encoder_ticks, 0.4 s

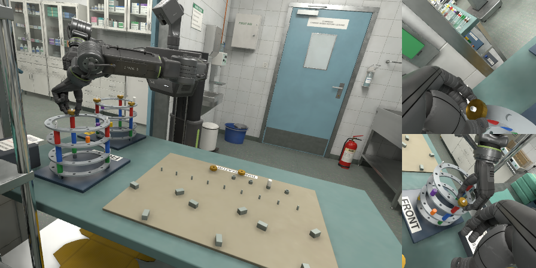R joints 94 19 -78 86 83 -68 17, 559 54 259, 0 0 -100, 62 78 0, 30, tips 13 18 105, 20 61 105, 5 61 105, -8 34 55, -18 33 50. L joints 92 36 -89 59 117 -67 -50, 644 189 180, 0 0 -100, -38 92 0, 19, tips 18 -23 104, 19 -58 106, 5 -51 103, -8 -34 47, -18 -35 43. Torso joints 738. Base. Camera 925 946 400, -74 -58 -33, -65 75 13
3123,2260,1161,3022,2987,1272,2243,30,13,18,105,20,61,105,5,61,105,-8,34,55,-18,33,50,3092,2463,1038,2723,3384,1287,1483,19,18,-23,104,19,-58,106,5,-51,103,-8,-34,47,-18,-35,43,738,0,0,2048

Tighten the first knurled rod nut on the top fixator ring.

3123,2259,1161,3021,2987,1272,2243,30,13,18,105,20,60,105,5,61,105,-8,34,54,-17,33,50,3090,2462,1038,2724,3386,1285,1480,37,15,-14,104,19,-66,105,5,-65,104,-8,-35,51,-18,-34,43,738,0,0,2048
